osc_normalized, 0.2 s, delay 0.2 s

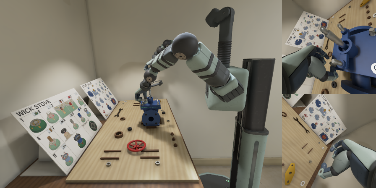R 560 -287 300, 0 -1 -100, 97 22 0, 28, tips 13 12 91, 13 67 91, 5 37 62, -8 34 56. L 507 125 148, -1 0 -100, -87 49 1, 16, tips 14 -19 91, 14 -59 92, 5 -36 62, -8 -34 55. Base. Camera 231 913 417, 32 -91 -24, -95 -32 -6

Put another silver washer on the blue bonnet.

[-0.076, 0.094, -0.137, -0.001, 0.002, 0.167, 0.50, 0.000, 0.019, -0.006, 0.000, -0.019, 0.000, 0.000, 0.000, 0.000, 0.000, 0.000, 0.000, 0.012, 0.097, 0.110, 0.001, 0.003, 0.027, 0.60, 0.000, 0.000, 0.000, 0.000, 0.000, 0.000, 0.000, 0.000, 0.000, 0.000, 0.000, 0.000, 0.000, 0.000, 0.000]
